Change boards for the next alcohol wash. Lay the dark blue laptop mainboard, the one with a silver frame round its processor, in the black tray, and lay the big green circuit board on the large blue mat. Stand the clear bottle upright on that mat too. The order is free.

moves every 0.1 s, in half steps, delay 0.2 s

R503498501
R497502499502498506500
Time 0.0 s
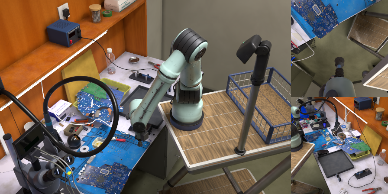C539 R487777505501600493567505574040e537649506

R489508496505494511500
R482514493508492518500
R474518491512488528500
R472520490514486531500
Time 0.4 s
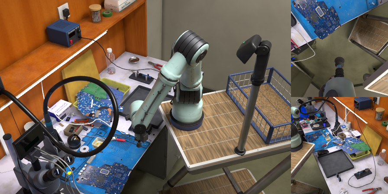C539 R486778504495600495565507576040e537650504

R471522489515486530500
R471522489517488530500
R471522489517488530500
R472522490517488530500
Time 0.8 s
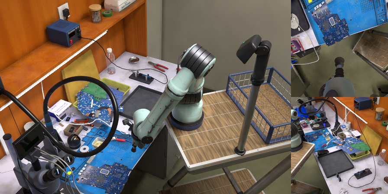C539 R479783502473596505555511583040e542657493

R470520491517488530500
R471520489519488529500
R471522489521488528500
R472524490521488528500
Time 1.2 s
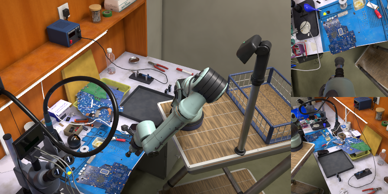C539 R472788499452587514545511589040e552672477

R470524491521488528500
R472530495523486523500
R475538498525484517500
R483546505525480507500
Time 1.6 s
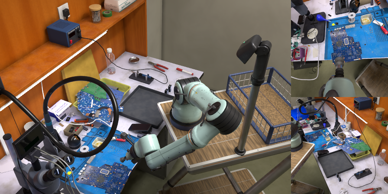C539 R465794497434572522534503594040e565697463

R490550513524478494500
R498550520519478483500
R506546524513478475500
R510542524508478473500
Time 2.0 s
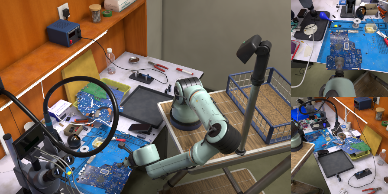C539 R462806499430568523517484597040e562715457

R513542525506478473500
R513540525505478472500
R513540525505476472500
R510540522503476472500
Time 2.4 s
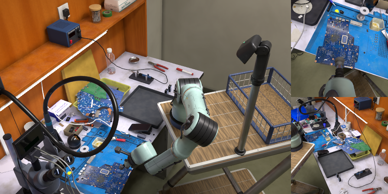C539 R464816504443580517496477597040e538704459

R508542523501478471500
R498544520497482469500
R486546517495486467500
R480540513494492470500
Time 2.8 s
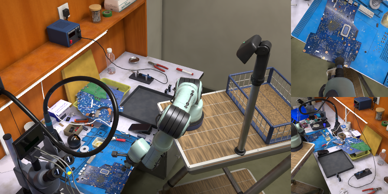C539 R465826508459591510475479595040e514700466

R478532510495498474500
R481522506496500480500
R485516505496500486500
R491508504499500492500
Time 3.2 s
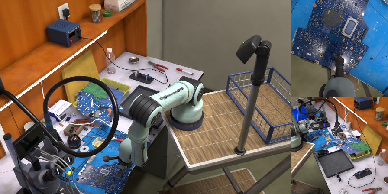C539 R461833510476597505469487594040e495699476

R499502503498500496500
hold
hold
hold
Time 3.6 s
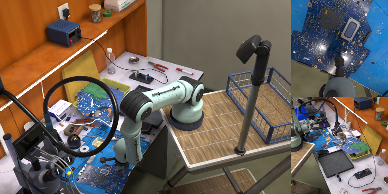C539 R459835511481598504468490594040e487698482

hold
hold
R503496501
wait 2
R503498501500500500460
R503500501
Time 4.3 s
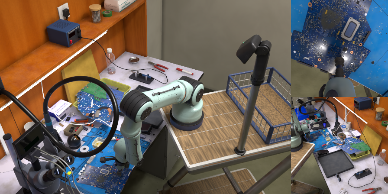C539 R459835511481598504468490594040e487698482

R503504501
R501508502
R501510502
R502510499
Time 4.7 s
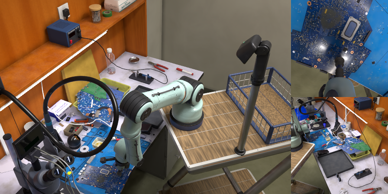C539 R459836511481598504468490594000e486699482

R502510499
R502510499
R503510501
R503498501
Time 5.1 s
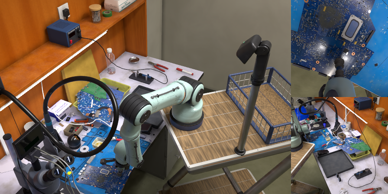C539 R459838511481598504468490594000e486702481

hold
hold
hold
hold
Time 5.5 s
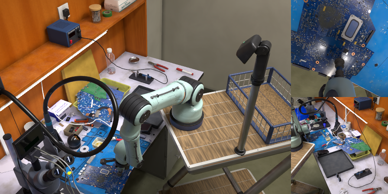C539 R459838511482598504468491594000e486701481

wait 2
R502502499503500497500
R502504499509500490500
R502504499509500490500
hold
R502502499502500499500
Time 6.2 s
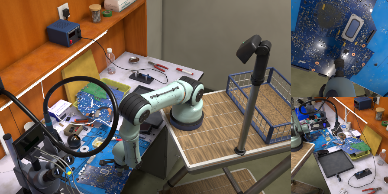C539 R459839511487599508468488594000e485701482

hold
hold
R502484499
R502460499
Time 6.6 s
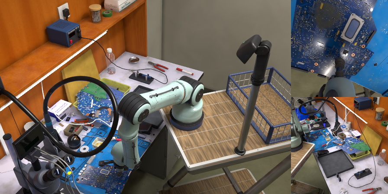C539 R459839511488599508468488594000e484701483

R503430503501502502500
R506404508498504501500
R511394519498508501500
R516396532498516501500
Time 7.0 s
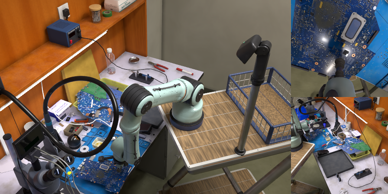C539 R459828511488599509469488594000e487693485

R523408549497526499500
R526424565497532499500
R525442577497536499500
R518456582496538502500
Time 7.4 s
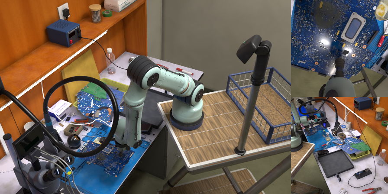C539 R464805522490599508487490599000e495667502

R511470585496536502500
R504482585497536499500
R499492588497538499500
R495500589497538499500
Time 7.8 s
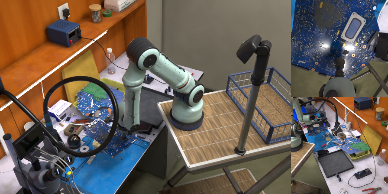C539 R467798538492599508511493599000e494660514

R492506591498536501500
R488510593500536500500
R492514593500538500500
R496516591500538500500
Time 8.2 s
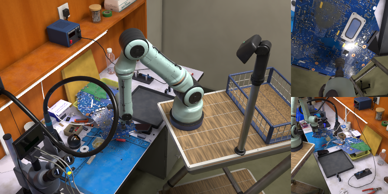C539 R464800560495600508542495590000e482660535

R504514590500538500500
R514514588499536498500
R527514587500536500500
R537514584502538499500
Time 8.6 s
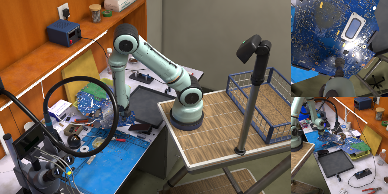C539 R465803580499600507567495574000e475664553

R548516581502538499500
R560516578502536499500
R572514576501536497500
R579512570501536497500
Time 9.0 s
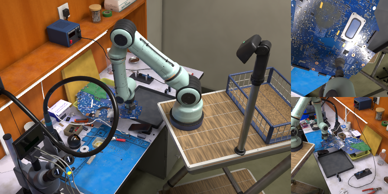C539 R475807599502600508585494552000e473668571

R583520566502534499500
R584530562502530499500
R571550552502526499500e493558588
R554574540504520498500e474584581
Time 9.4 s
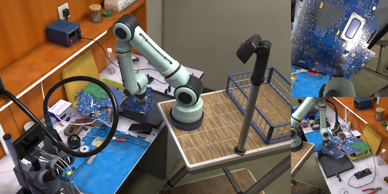C539 R493813614505600507596493529000e475673593

R535582524504512498500e470592566
R516574511502506499500e471584543
R504556500e475566524
R504540498e481548512
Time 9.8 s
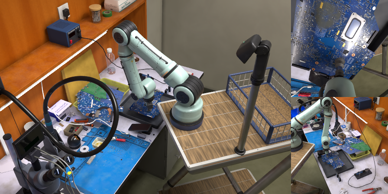C539 R501830620507600507598492518000e470691608

R502526499e487532506
R502516499e491522504
R500510500e494514501
R500506500e496510500
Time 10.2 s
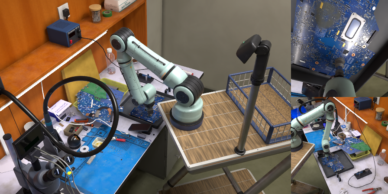C539 R501836620507599507598492518000e468698610

R502502499e497506499
R502500499500500500530e497504497
R502500499e496502495
Re496502495
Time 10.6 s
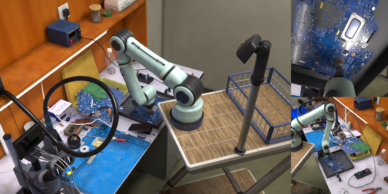C539 R501838620506600507598492518000e467700611

hold
hold
hold
R500474500
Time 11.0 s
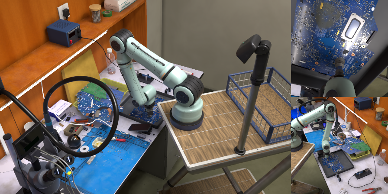C539 R501838620507600507598492518040e467700610

R494450502500498504500
R478440514498496516500
R461442526499494527500
R453454533499492533500
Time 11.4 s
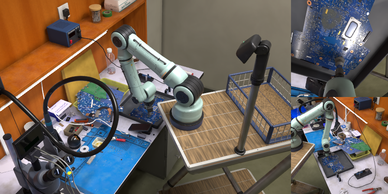C539 R499831620504600507598495519040e469694609

R450466535498492536500
R448472536499490538500
R450472535501490537500
R450472535501492537500
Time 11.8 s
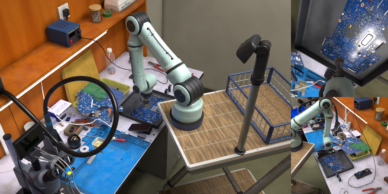C539 R488822628479598505595519525040e488681619

R449472533499492538500
R447472534502492539500
R448472536502492539500
R448472536502492539500
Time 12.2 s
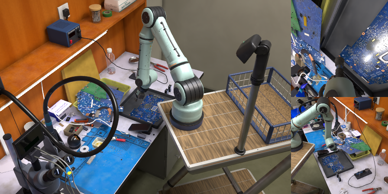C539 R477817636453588503584544531040e507679631

R446472537503494536500
R434472539504492533500
R423474544506490528500
R419484544504488509500
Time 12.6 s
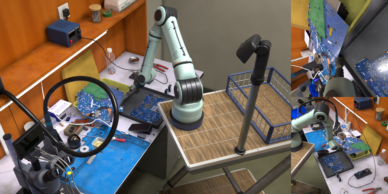C539 R464811644431572501568564536040e523683640

R417492540504488489500
R428500531505490476500
R442506523504492468500
R452508519502492464500
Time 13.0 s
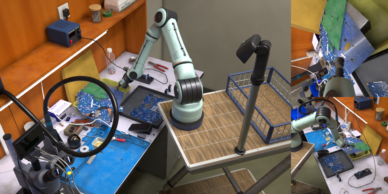C539 R444808655432573497564562545040e520688642

R454510515502492464500
R455512513502492464500
R456516510502494464500
R459522505504496463500
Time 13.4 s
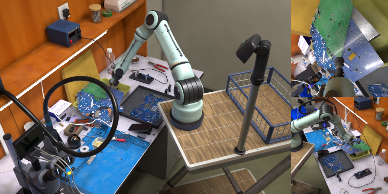C539 R435811658451587495575545549040e511689640

R461530500504496463500e435542487
R466530497504498470500
R476526495505500476500
R482520495504500483500
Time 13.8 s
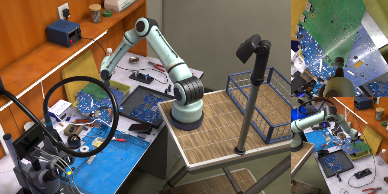C539 R425817659477597495582522553040e498697638

R489514496503500488500
hold
R499498498
hold
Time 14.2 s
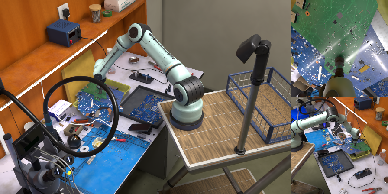C539 R421821658489599498584511553040e489703635

hold
R502498499500500500460
R502502499
R502506499
R502508499
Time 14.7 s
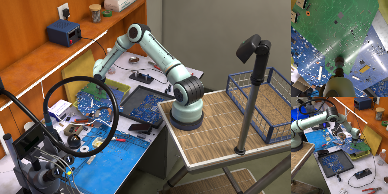C539 R421822659489599498584511553040e488704634

R504508498
R504510498
R502512499
R502496499
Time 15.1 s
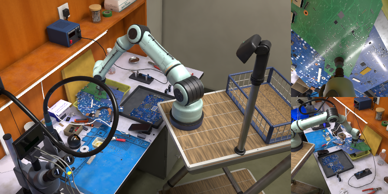C539 R421823659489599498584511553000e487705634

hold
R502498499
hold
hold
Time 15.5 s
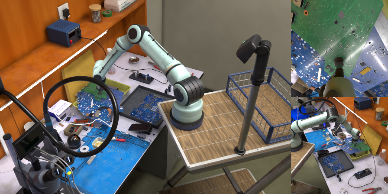C539 R421823659489599498584511553000e487705634

hold
R505476491
R509452481501496502500
R511440456503482501500
R512440432502472499500
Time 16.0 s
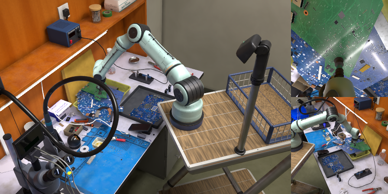C539 R422820657489599498584511554000e488703634

R512444418504466498500e511438471
R513450416504464498500
R513456414502464499500
R513460409501466497500
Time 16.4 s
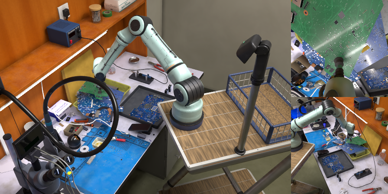C539 R425807640490599498568508573000e491686626

R516462406501466497500
R518466405502464499500e505456461
R519472404502464499500e503462462
R520476400502464499500e500464459
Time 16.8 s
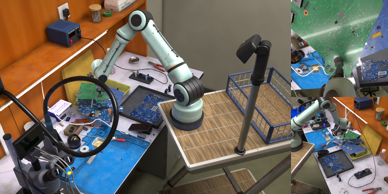C539 R427800622492600497549507587000e491678619

R522478399502466499500
R524482400500468500500
R524488400500468500500
R524492400499468498500e487482455
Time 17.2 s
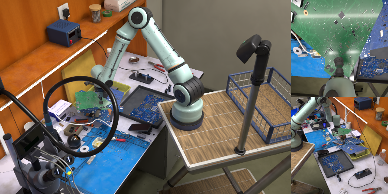C539 R432795601494600496524505597000e491669609

R523496398499468498500e486486458
R526502399500468500500e479488452
R528508398500470500500e474492446
R528512398499472498500
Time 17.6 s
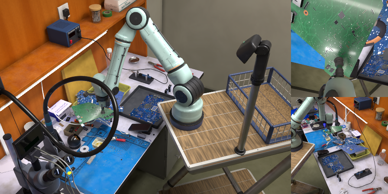C539 R437794576496600495496504600000e487664595

R528518403499472498500
R528522405500472500500e465506435
R528526405500474500500
R528532405497476499500
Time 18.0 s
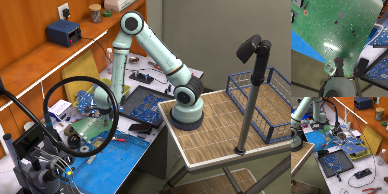C539 R443798556498600495477504597000e482663585

R527534407497476499500e458528448
R528538409497478499500e453542468
R526548415498480501500
R524560424498480501500
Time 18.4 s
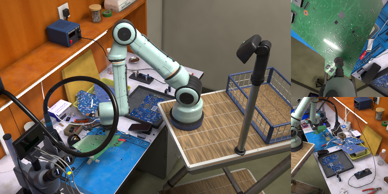C539 R449805536500600495459505591000e473668571

R518574440497484499500
R512584458498490501500
R507578477498494501500
R503564492
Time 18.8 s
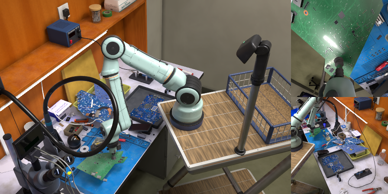C539 R453821520502600494447506585000e459684568

R502546499
R502532499
R502522499
R502514499
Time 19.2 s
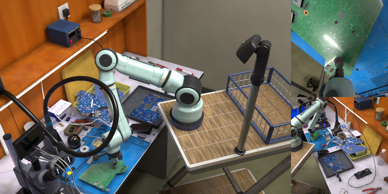C539 R454835518502600493446506584000e450705572

R500506500
R502504499
hold
R503500501500500500530
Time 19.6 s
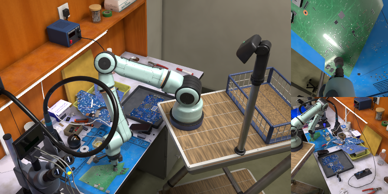C539 R454837518501600493446507584000e449708573

R501500502
hold
hold
hold
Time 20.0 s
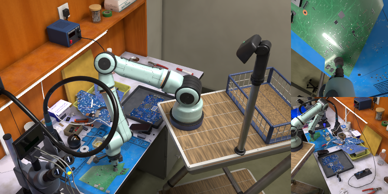C539 R454838518501600493446507584040e449708574

hold
R502498499
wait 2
R501474502
R500448509498504501500
R495438528491514504500e531446552
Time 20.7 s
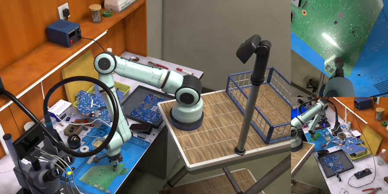C539 R454837518502600493446507584040e449708574

R489442550483522505500
R487454560479526507500
R487466565478528505500
R485472565477528503500
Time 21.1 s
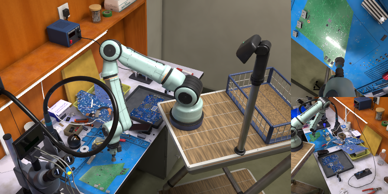C539 R452825526497599485456513589040e456698585

R485472565476528504500
R486470563475528502500
R487472565474528500500
R485472565474528500500e580506583
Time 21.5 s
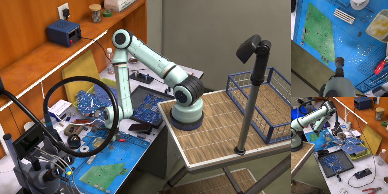C539 R448819541489594469476528593040e469701614

R484472564473526499500
R486472563472526497500
R487472565474526496500
R486470567474526496500
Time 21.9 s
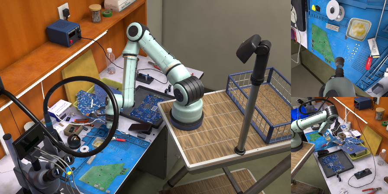C539 R444812557481585452498549587040e491701635

R486472567474526496500
R489472570475526493500
R491472574477528493500e538468503
R492474578481530491500e537474504
